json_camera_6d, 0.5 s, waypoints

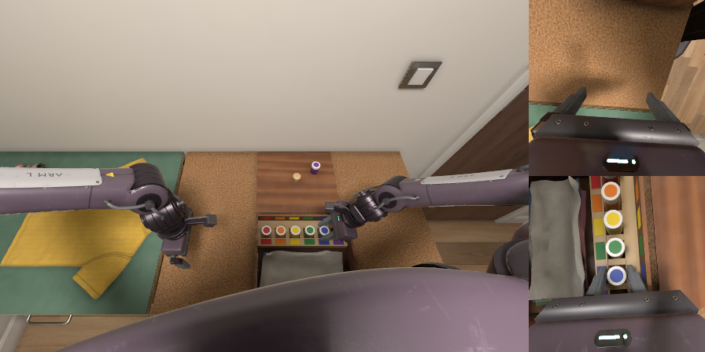R 192 181 784, -42 49 76, -1 -84 54, 37. L -209 187 668, 0 54 84, 0 84 -54, 110. Base. Camera 799, 0 -54 -84
{"right": {"position": [0.192, 0.181, 0.784], "rotation": [-0.905, -0.225, -0.360, -0.008, -0.840, 0.543], "gripper": 0.037}, "left": {"position": [-0.209, 0.187, 0.668], "rotation": [1.000, -0.001, -0.001, 0.000, 0.839, -0.544], "gripper": 0.110}, "base": [0.000, 0.000, 0.000]}

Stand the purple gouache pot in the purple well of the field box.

{"right": {"position": [0.192, 0.173, 0.772], "rotation": [-0.906, -0.224, -0.360, -0.008, -0.840, 0.542], "gripper": 0.044}, "left": {"position": [-0.209, 0.187, 0.667], "rotation": [1.000, -0.001, -0.002, 0.000, 0.839, -0.544], "gripper": 0.110}, "base": [0.000, 0.000, 0.000]}
